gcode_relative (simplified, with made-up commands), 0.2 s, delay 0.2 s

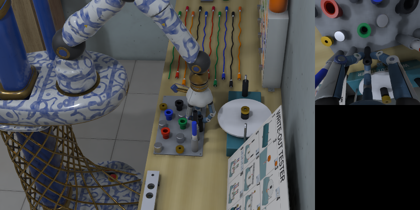R 496 -82 60, 0 0 -100, 75 66 0, 17, tips 0 -16 146, 14 8 146, -14 8 146. Base. Camera 544 -1331 1302, -11 72 -68, 99 8 -7

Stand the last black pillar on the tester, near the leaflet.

G91 G1 X0.1 Y0.0 Z14.7 A0.0 B0.0 C0.0 S1.8
